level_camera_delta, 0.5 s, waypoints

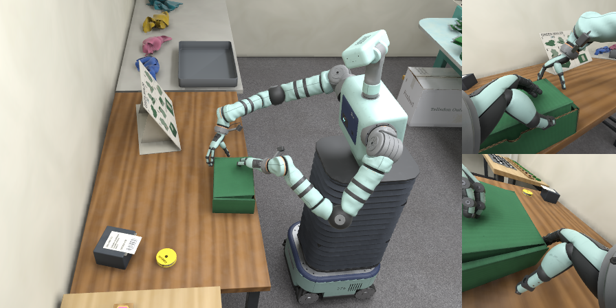R 3 1230 1409, 24 93 -28, -76 0 -66, 81, tips 13 -11 103, 18 90 104, 3 90 105. L 126 1189 1337, -16 75 64, 98 19 2, 52, tips 12 -8 104, 18 -71 105, 4 -75 105. Base. Camera 1292, 3 65 76, 100 -4 0

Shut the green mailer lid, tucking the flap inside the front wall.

R501499500t500500500i500500500m500500500 L503513500500500499499t500501500i500500500m500506500 B500500500
